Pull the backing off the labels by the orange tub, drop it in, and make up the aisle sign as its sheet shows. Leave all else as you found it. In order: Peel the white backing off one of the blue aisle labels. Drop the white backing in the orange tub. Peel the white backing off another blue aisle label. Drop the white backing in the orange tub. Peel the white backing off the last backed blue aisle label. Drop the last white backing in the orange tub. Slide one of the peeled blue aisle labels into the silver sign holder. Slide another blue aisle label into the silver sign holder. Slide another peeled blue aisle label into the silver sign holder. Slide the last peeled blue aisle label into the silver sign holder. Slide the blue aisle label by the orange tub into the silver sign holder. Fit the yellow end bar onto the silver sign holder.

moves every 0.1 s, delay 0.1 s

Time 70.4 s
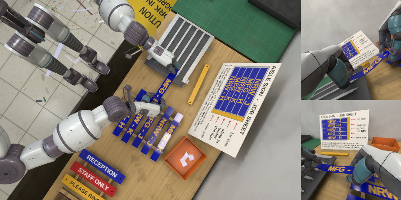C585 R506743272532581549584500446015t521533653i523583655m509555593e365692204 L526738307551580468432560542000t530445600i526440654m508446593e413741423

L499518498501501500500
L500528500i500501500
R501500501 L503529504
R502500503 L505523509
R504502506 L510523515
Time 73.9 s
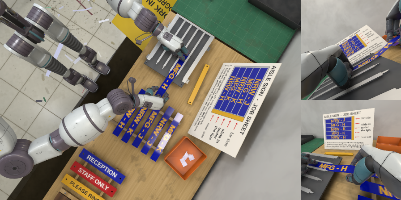C585 R510743280531581550584500446014t521534654i523583655m509555593e371695208 L539745329552578465434563542000t530445600i524431656m508446593e418732443

L523515526i502515495
L518506519i502517495
L509493506i503517494
R503499500 L498481491i503517494
L483480471i503516494
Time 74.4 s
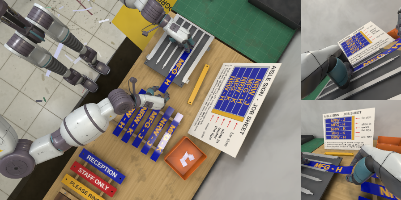C585 R511743280531581550584501446014t521534654i523583655m509555593e372695208 L544742335551580467433560542000t530445600i527446651m508446593e423728449

L472486458i500503499
L466496451i499496502e485524460
L468498453i499498501e485522460
L475499463i500498501e487516468
L484501476
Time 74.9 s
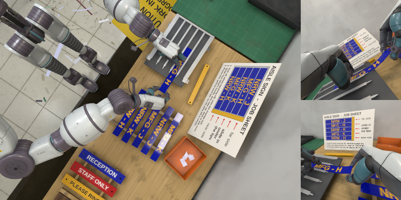C585 R511742280531581550584500446014t521534654i523583655m509555593e372695208 L531738314551580468432560542000t529446600i526441653m508446593e419736434

L492501488
hold
L499502500
hold
R499502499t500499499i500501500 L499502499
R496501494t500495500i499504500 L495505494
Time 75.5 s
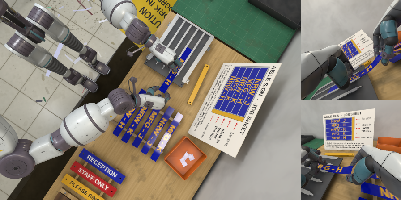C585 R511742280531581550584500446014t521534654i523583655m509555593e372694208 L528738310551580468432560543000t530446600i526440654m508446593e417739427

R491499487t500494500i499505500 L491510489
R487495481 L492521491
R484491477t500499500i500501500e481486484 L497529498
R479483475t500498500i500503500e477480479 L504528508
R473478473e470477477 L510523516
